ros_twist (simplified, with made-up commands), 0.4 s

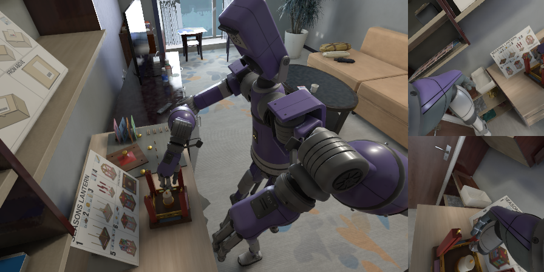R 440 127 209, 5 4 -100, 69 72 6, 14, tips 15 32 125, 23 61 126, 6 61 126, -10 40 66. L 300 500 463, 0 0 -100, -100 0 0, 96, tips 15 12 123, 21 -106 124, 4 -106 125, -13 -107 122. Base. Camera 414 689 893, -15 -76 -63, -97 23 -4

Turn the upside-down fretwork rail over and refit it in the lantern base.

right_twist: {linear: {x: -0.027, y: -0.026, z: 0.000}, angular: {x: 0.05, y: -0.05, z: -0.70}}
right_gripper: {position: 0.014}
right_thumb: {thumb_x: 0.000, thumb_y: 0.000, thumb_z: 0.000}
right_index: {index_x: 0.000, index_y: 0.000, index_z: 0.000}
right_middle: {middle_x: 0.000, middle_y: 0.000, middle_z: 0.000}
right_ring: {ring_x: 0.000, ring_y: 0.000, ring_z: 0.000}
left_twist: {linear: {x: 0.000, y: 0.000, z: 0.000}, angular: {x: 0.00, y: 0.00, z: 0.00}}
left_gripper: {position: 0.096}
left_thumb: {thumb_x: 0.000, thumb_y: 0.000, thumb_z: 0.000}
left_index: {index_x: 0.000, index_y: 0.000, index_z: 0.000}
left_middle: {middle_x: 0.000, middle_y: 0.000, middle_z: 0.000}
left_ring: {ring_x: 0.000, ring_y: 0.000, ring_z: 0.000}
cmd_vel: {linear: {x: 0.000, y: 0.000}, angular: {z: 0.000}}
